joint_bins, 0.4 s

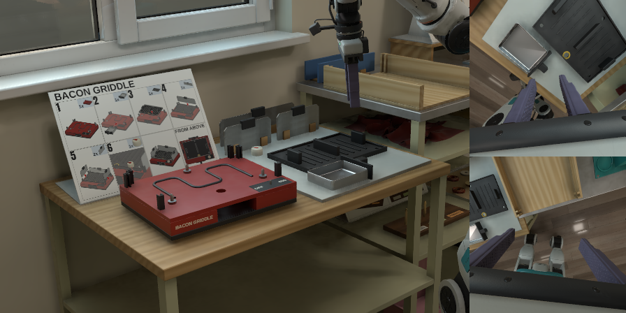R joints 139 0 -111 59 141 -100 54, 440 9 457, 0 0 -100, 0 -100 0, 128. L joints 16 128 -28 131 121 -58 93, 287 393 212, 5 -10 -99, 97 -22 7, 46. Torso joints 334. Base. Camera -1424 1049 698, 93 -18 -33, -21 -98 -4

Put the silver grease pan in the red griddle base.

128 128 128 128 128 128 128 255 134 123 92 131 138 162 165 91 128 128 128 128
